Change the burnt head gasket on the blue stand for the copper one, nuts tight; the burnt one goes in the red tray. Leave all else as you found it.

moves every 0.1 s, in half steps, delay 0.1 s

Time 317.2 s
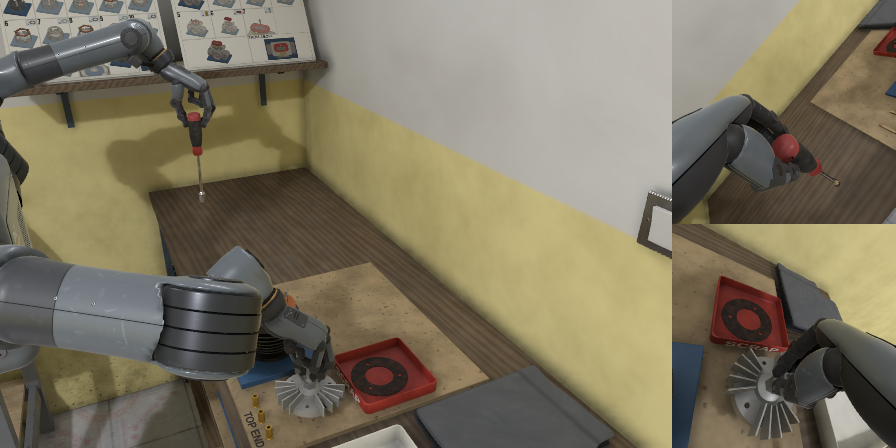C525 R484656444500600500599500486001t517539623i524555625m506558624r487541558e465576363 L413582577500600501401500488020t516472624i525433625m506439623r486457557e310556539

R496404505e493456490
R497406504499498498500e492458489
R495410507e492456493
R490422515500500500500
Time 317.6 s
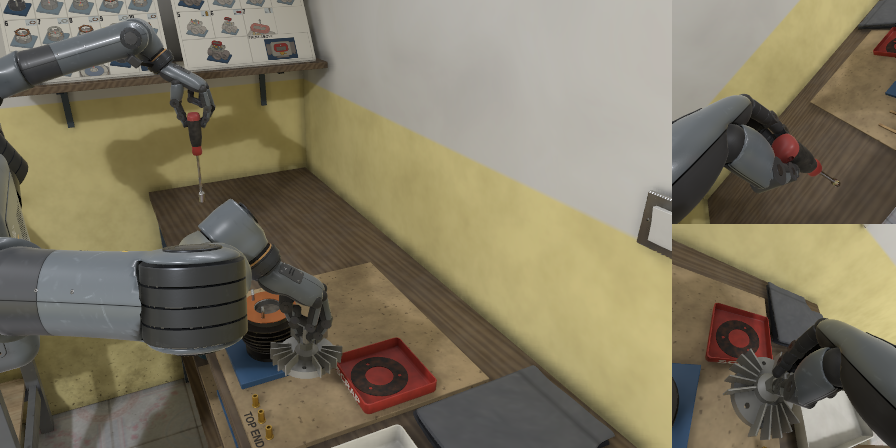C525 R483636446500600500599500487001t517539623i524555625m506558624r487542557e464567360 L412582577500600501401500488020t516472624i525433625m506439623r486457557e310555539

R483436527500502500500
R471462547
R462482565500504500500
R458496574500506500500e514498590
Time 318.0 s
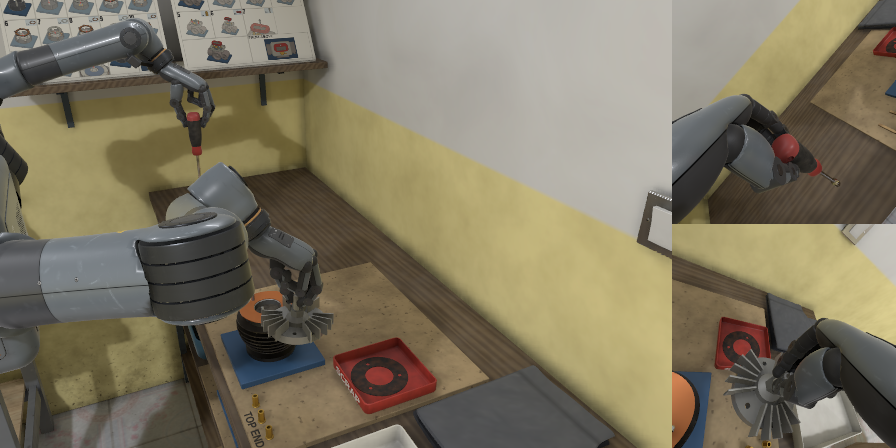C525 R478625453500600500599500486001t517539623i524555625m506558624r487542557e464561365 L412582577500600501401500488020t516472624i525433625m506439623r486457557e310556539

R456500575500506500500
R453500574500504500500
R451500575500504500500
R452500577502504499500
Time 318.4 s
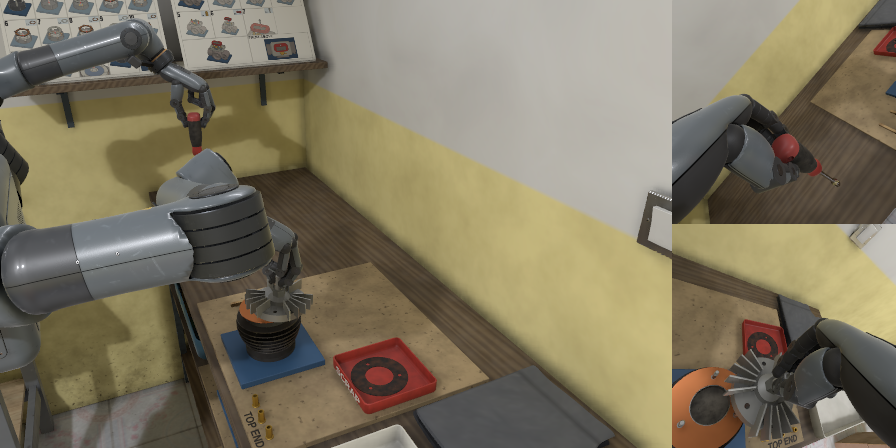C525 R469626470500600500598500482001t517539623i524555625m506558624r487542557e467562385 L412582577500600501401500488020t516472624i525433625m506439623r486457557e310556539

R456502571502504499500e487508582
R472500542e488498549
hold
R501496497
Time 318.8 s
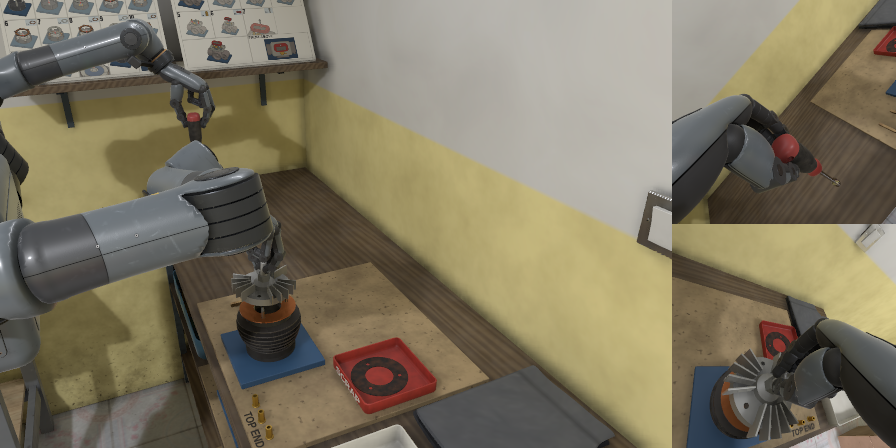C525 R461627483501600500598499479001t517539623i524555625m506558624r487542557e464564402 L412582577500600500401500488020t516472624i525433625m506439623r486457557e310556539

hold
hold
R498500501499500498500
R498502501498500496500
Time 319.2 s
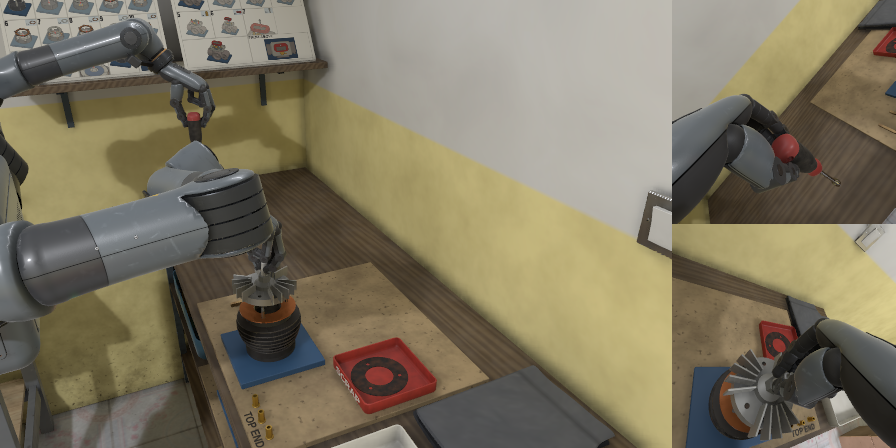C525 R462626482501600501598500479001t517539623i524555625m506558624r487542557e464564401 L412582577500600501401500489020t516472624i525433625m506439623r486457557e310556539

R498504501499498494500
R497504499499498494500e496488509
Re497488506
R499498498
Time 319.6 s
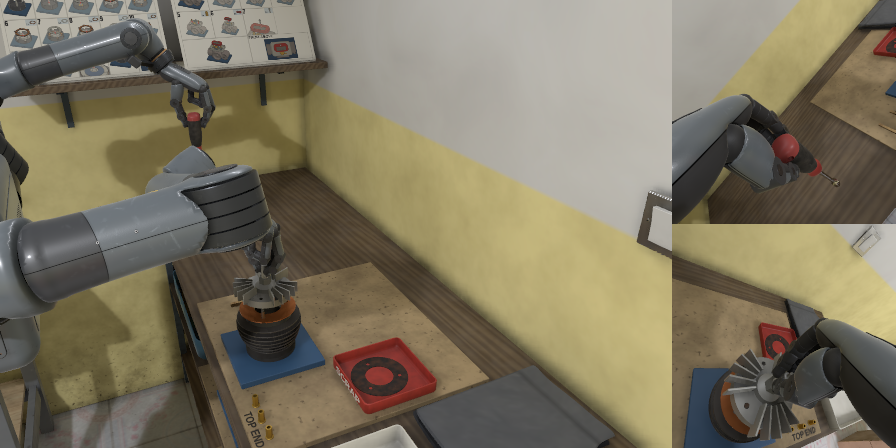C525 R461628483504600499598496480001t517539623i524555625m506558624r487542557e464563403 L412582577500600501401500489020t516472624i525433625m506439623r486457557e310556539

hold
hold
hold
R499500498499500498500
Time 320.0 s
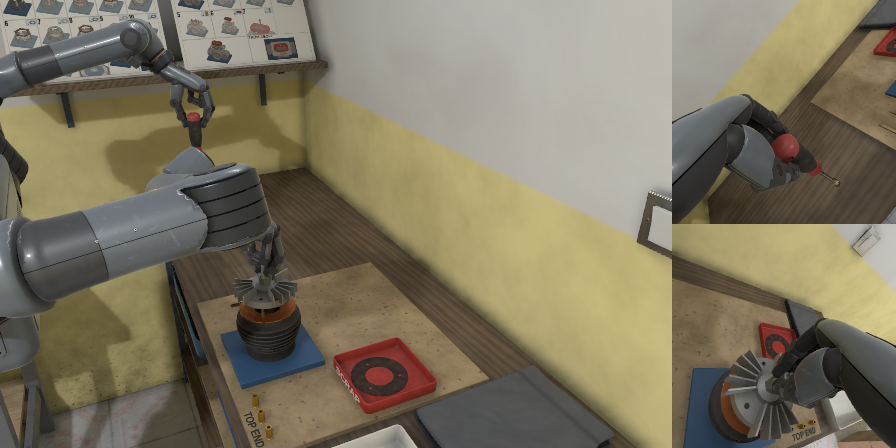C525 R461628483504600499598496480001t517539623i524555625m506558624r487542557e464563403 L412582577500600501401500488020t516472624i525433625m506439623r486457557e310556539

R499504498
R498508501499500498500
R500508500499500498500
R499508498
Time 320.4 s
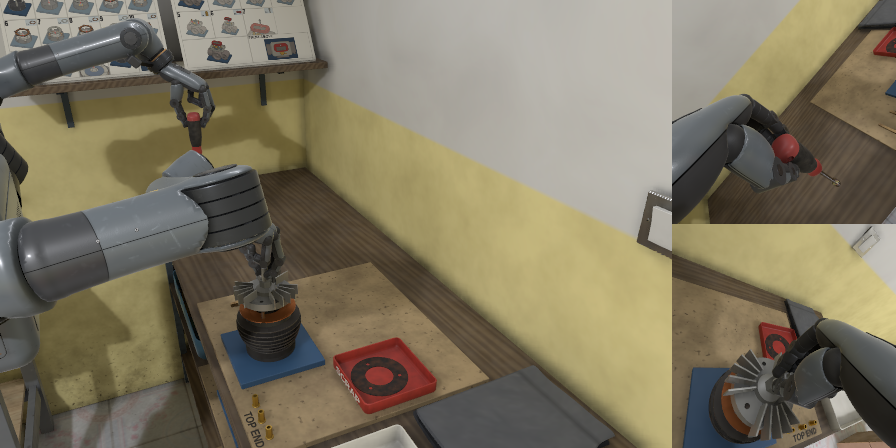C525 R461630483505600499598495480001t517539623i524555625m506558624r487542557e464563404 L412582577500600501401500488020t516472624i525433625m506439623r486457557e310556539

R499508498
R499508498
R499508498
R497508499
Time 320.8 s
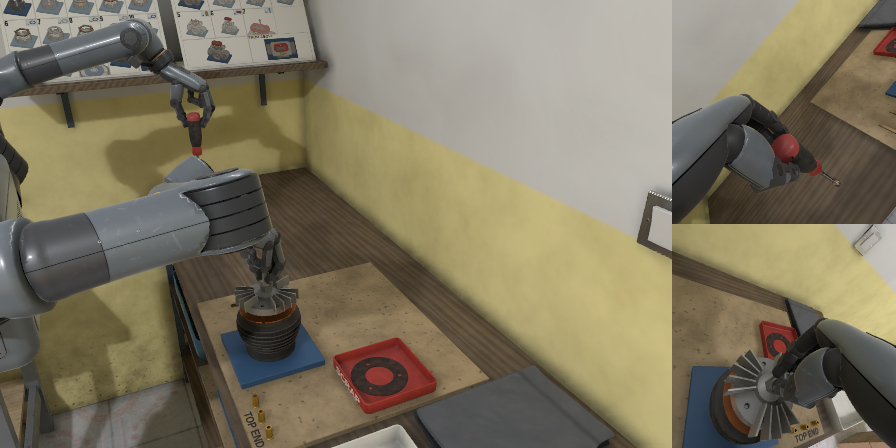C525 R462633483506600498598494480001t517539623i524555624m506558624r487542557e464565404 L412582577500600501401500488020t516472624i525433625m506439623r486457557e310556539

R498508501
R498508501
R499508498
R499506498e500498500
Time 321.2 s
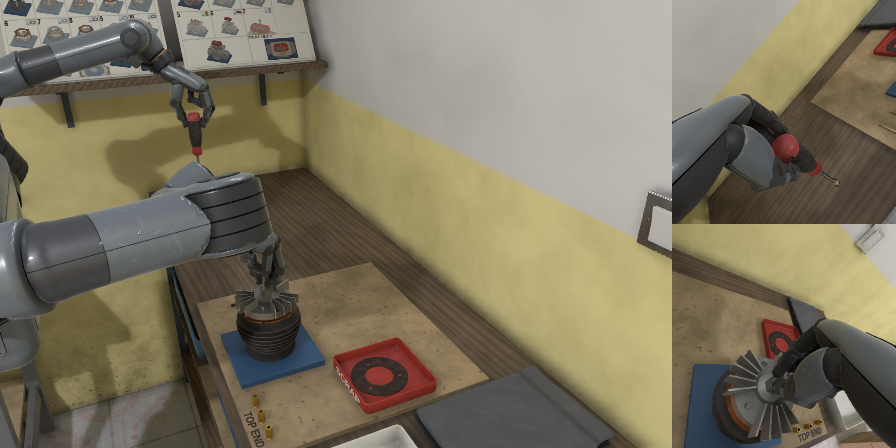C525 R461635483506600498598494480001t517539623i524555624m506558624r487542557e464566405 L412582577500600501401500488020t516472624i525433625m506439623r486457557e310556539

R499496498
hold
hold
hold
